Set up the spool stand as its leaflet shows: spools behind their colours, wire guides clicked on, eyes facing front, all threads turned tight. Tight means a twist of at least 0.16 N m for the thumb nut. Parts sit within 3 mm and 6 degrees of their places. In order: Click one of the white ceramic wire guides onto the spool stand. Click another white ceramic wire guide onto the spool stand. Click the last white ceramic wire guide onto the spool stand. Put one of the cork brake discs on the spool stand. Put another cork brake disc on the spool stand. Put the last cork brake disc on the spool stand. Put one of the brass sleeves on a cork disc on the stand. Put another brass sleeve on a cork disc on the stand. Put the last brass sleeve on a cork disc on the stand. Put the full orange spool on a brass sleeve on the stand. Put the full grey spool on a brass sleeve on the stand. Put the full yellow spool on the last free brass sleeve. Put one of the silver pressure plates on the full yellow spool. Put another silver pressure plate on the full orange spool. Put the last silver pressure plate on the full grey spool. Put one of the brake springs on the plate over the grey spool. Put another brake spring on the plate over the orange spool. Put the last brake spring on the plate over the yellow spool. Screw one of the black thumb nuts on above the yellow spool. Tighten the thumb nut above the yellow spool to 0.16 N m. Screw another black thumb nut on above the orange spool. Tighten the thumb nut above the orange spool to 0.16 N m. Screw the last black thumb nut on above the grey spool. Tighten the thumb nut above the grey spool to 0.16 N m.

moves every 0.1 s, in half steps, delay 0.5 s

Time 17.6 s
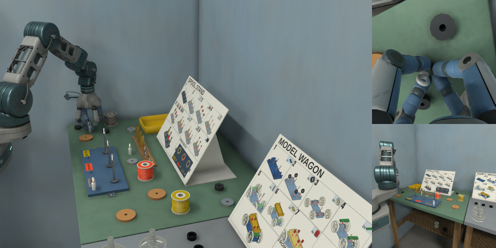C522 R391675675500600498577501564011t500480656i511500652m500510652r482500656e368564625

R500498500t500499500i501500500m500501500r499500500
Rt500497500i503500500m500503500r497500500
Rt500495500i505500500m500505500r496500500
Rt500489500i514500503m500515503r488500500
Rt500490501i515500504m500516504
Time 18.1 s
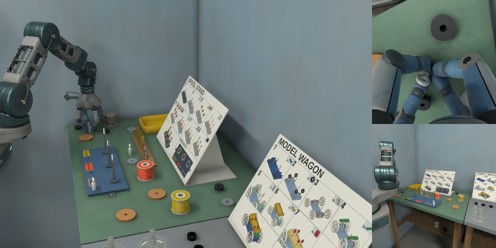C522 R391675675500600498577501564011t500480657i511500652m500510652r482500656e368565625

Rt500495501i513500504m500514504r492500501
R501500498i508500502m500508502
R498498484502500500500m500505501
R497498470504500499500
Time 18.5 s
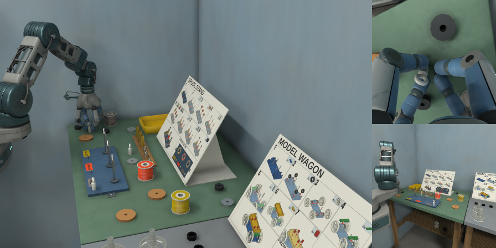C522 R391675675500600498577501564021t500475657i515500653m500514653r477500657e368564625

R498498476
hold
Ri501500501
hold
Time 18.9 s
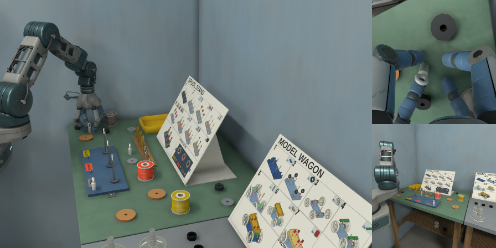C522 R392675674500600498577501564043t500468658i530500657m500530657r468500657e368564625

Ri501500500
hold
Rt500507500i493500500m500495500r506500500
Rt500513500i488500500m500489500r512500500
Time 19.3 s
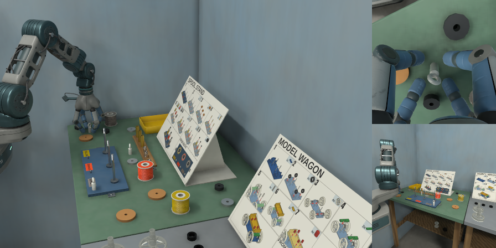C522 R391675670500600500577500564045t500468658i531500657m500532657r468500658e368562621

Rt500513500i488500500m500489500r512500500
Rt500513500i487500500m500488501r513500500
Rt500506500i489500500m500489501r511500500
Rt500505500i494500500m500495500r506500500
Rt500502499i498500499m500498499r502500499
